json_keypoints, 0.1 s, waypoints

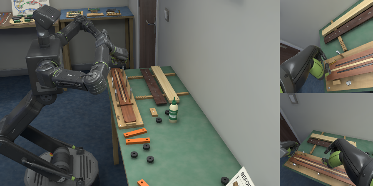R 443 -22 216, -1 58 -81, 100 2 0, 7, tips 15 31 124, 16 62 125, 7 44 74, -10 41 66, -21 39 60. L 458 219 77, 0 1 -100, -98 -21 0, 6, tips 17 -32 106, 18 -62 108, 6 -44 74, -10 -40 66, -22 -39 60. Base. Camera 271 -1687 916, 15 86 -48, 98 -17 0
{"right": {"points": [443.8, -92.1, 313.8, 429.5, -22.6, 216.1, 456.1, -22.0, 216.2], "thumb": [14.8, 31.3, 123.9], "index": [15.7, 61.9, 125.2], "middle": [6.5, 44.0, 74.5], "ring": [-9.6, 40.7, 65.7], "little": [-21.4, 39.3, 59.8]}, "left": {"points": [458.3, 218.0, 197.1, 445.4, 216.2, 77.1, 470.5, 221.5, 77.1], "thumb": [17.5, -32.2, 106.2], "index": [17.9, -61.8, 107.8], "middle": [6.5, -43.9, 73.9], "ring": [-10.0, -40.1, 65.8], "little": [-21.7, -38.6, 59.5]}, "base": [0.0, 0.0, 0.000]}

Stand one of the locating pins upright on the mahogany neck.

{"right": {"points": [438.8, -57.4, 318.1, 424.2, 25.9, 232.0, 450.0, 26.4, 232.0], "thumb": [14.9, 31.3, 123.9], "index": [14.9, 61.0, 125.1], "ring": [-9.6, 40.7, 65.8], "little": [-21.2, 39.3, 59.8]}, "left": {"points": [458.2, 218.6, 179.3, 445.4, 216.6, 59.3, 470.6, 221.9, 59.3], "thumb": [17.4, -32.3, 106.2], "index": [17.8, -61.5, 107.8], "middle": [6.5, -43.7, 73.2], "ring": [-10.0, -40.0, 65.8], "little": [-21.2, -38.7, 58.9]}, "base": [-0.1, 0.6, 0.000]}
